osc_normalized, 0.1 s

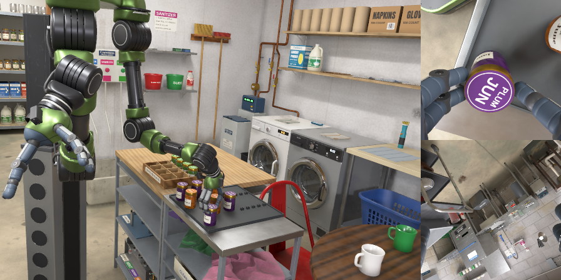R 287 -677 1304, 43 -70 -57, 88 19 43, 126, tips 0 -75 146, 12 74 147, -12 74 147. L 480 96 929, 0 0 -100, 52 85 0, 46, tips 0 32 145, 12 -31 147, -12 -31 147. Base. Camera 651 -1230 1549, -14 96 -25, 98 17 8

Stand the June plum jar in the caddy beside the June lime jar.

[0.000, 0.000, 0.000, 0.000, 0.000, 0.000, -1.00, 0.000, 0.000, 0.000, 0.000, 0.000, 0.000, 0.000, 0.000, 0.000, 0.000, 0.000, 0.000, 0.000, 0.000, 0.000, 0.53, 0.000, -0.013, -0.009, 0.000, 0.000, 0.000, 0.000, 0.000, 0.000, 0.000, 0.000, 0.000]
